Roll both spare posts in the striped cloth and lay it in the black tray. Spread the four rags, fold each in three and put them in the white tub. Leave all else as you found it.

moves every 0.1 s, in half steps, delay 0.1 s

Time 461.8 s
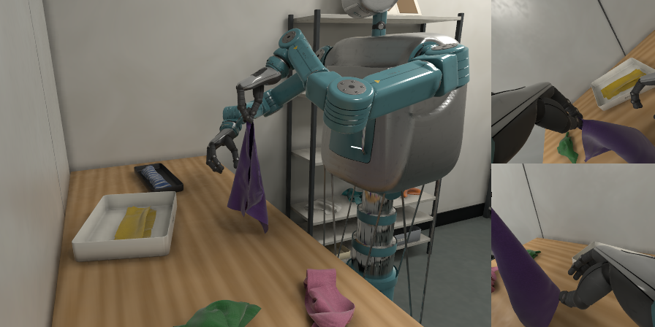C517 R482583528535570437412500452036t515521624i521572625m504572625e521550634 L498542497487599495592514537000t514459625i521451625m504458623e550527446

R474514539477490483500
R476520537473488483500
R480526531473488483500
R483530525473488485500
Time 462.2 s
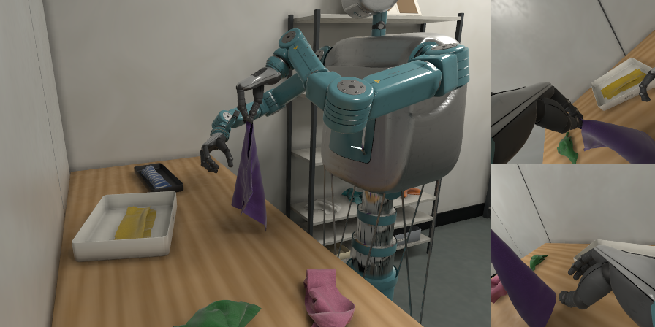C517 R478586536547554430416502445036t515521624i521572625m504572625e523550636 L498542497487599495592514537000t514459625i521451625m504458623e550527446

R485532519477490487500
R489532515481492489500
R494520508488494493500
hold
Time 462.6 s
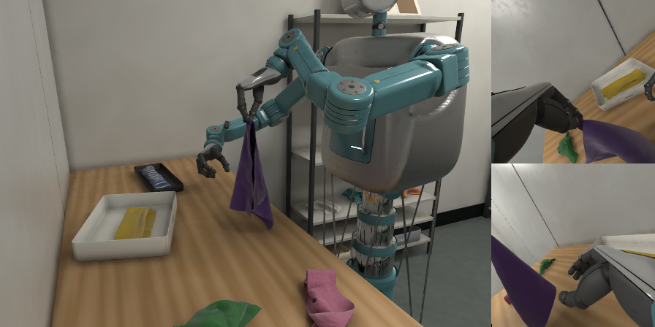C517 R475592539556538426420500440036t515521624i521572625m504572625e526559629 L498542497487599495592514537000t514459625i521451625m504458623e550527446

R500500500500500500500
hold
hold
hold
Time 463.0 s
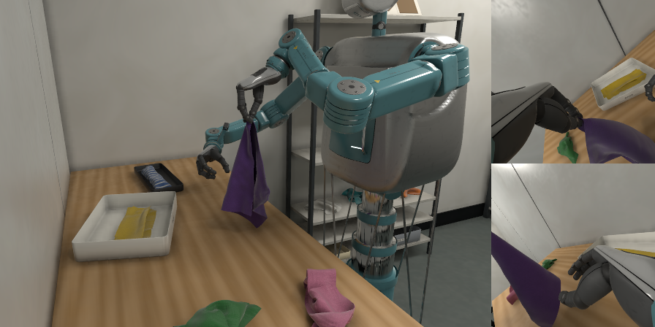C517 R475592539556537426420500439036t515521624i521572625m504572625e526561628 L498542497487599495592514537000t514459625i521451625m504458623e550527446

hold
hold
hold
hold
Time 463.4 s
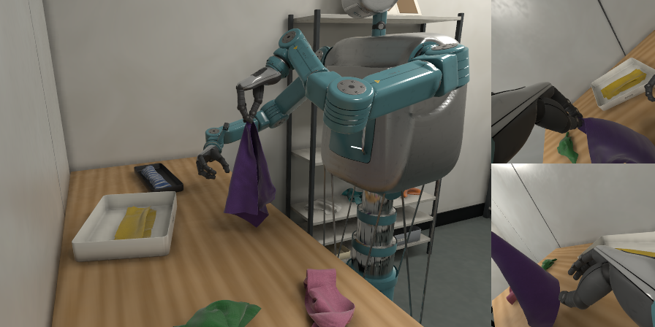C517 R475592539556537426420500439036t515521624i521572625m504572625e526560628 L498542497487599495592514537000t514459625i521451625m504458623e550527446

hold
hold
hold
hold
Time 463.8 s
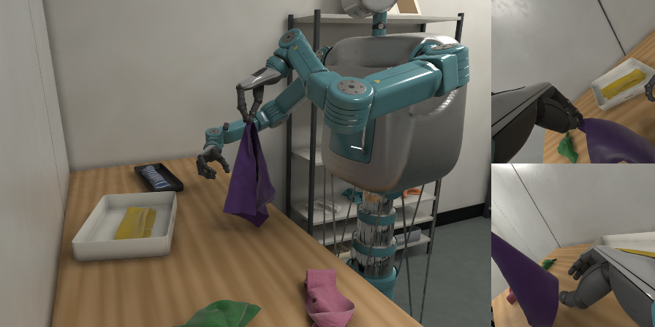C517 R475592539556537426420500439036t515521624i521572625m504572625e526560628 L498542497487599495592514537000t514459625i521451625m504458623e550527446

hold
hold
hold
hold
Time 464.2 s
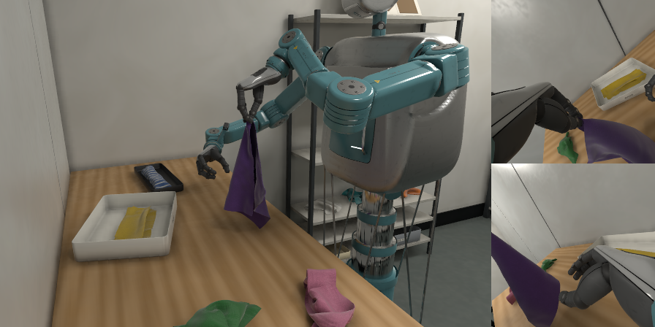C517 R475592539556537426420500439036t515521624i521572625m504572625e526560628 L498542497487599495592514537000t514459625i521451625m504458623e550527446

hold
hold
hold
hold
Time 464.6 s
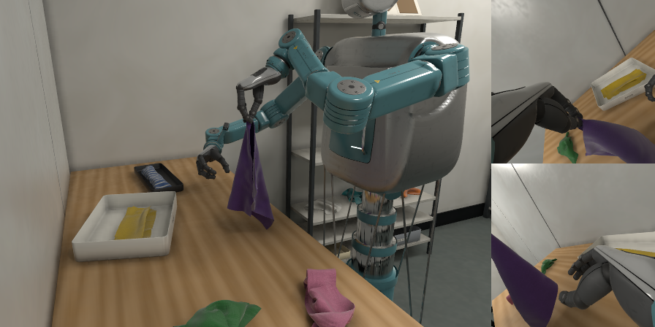C517 R475592539556537426420500439036t515521624i521572625m504572625e526560628 L498542497487599495592514537000t514459625i521451625m504458623e550527446

hold
hold
hold
hold
